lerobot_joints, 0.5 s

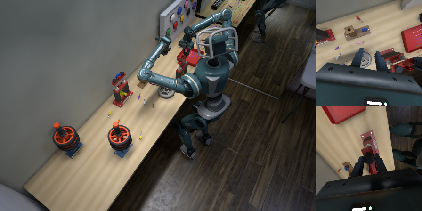R joints 139 28 -122 114 -51 72 148, 366 -99 281, -1 1 -100, -99 -16 1, 33. L joints 109 42 -77 115 95 -95 -121, 432 126 348, 37 -10 -92, -26 -97 0, 35. Torso joints 370. Base. Camera -563 1029 1521, 44 -38 -81, -67 -74 -1
{"right_j1.pos": 139.3, "right_j2.pos": 28.1, "right_j3.pos": -122.0, "right_j4.pos": 114.1, "right_j5.pos": -50.8, "right_j6.pos": 71.6, "right_j7.pos": 147.9, "right_grip.pos": 30, "left_j1.pos": 109.0, "left_j2.pos": 42.1, "left_j3.pos": -77.3, "left_j4.pos": 114.9, "left_j5.pos": 94.5, "left_j6.pos": -95.3, "left_j7.pos": -120.8, "left_grip.pos": 32, "t1.pos": 369.6, "forward.pos": 0.0, "left.pos": 0.0, "turn_left.pos": 0.0}

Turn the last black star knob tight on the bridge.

{"right_j1.pos": 141.8, "right_j2.pos": 26.3, "right_j3.pos": -124.9, "right_j4.pos": 114.1, "right_j5.pos": -48.4, "right_j6.pos": 69.4, "right_j7.pos": 160.3, "right_grip.pos": 25, "left_j1.pos": 109.0, "left_j2.pos": 42.2, "left_j3.pos": -77.3, "left_j4.pos": 115.0, "left_j5.pos": 94.5, "left_j6.pos": -95.2, "left_j7.pos": -120.8, "left_grip.pos": 32, "t1.pos": 369.9, "forward.pos": 0.0, "left.pos": 0.2, "turn_left.pos": 0.0}
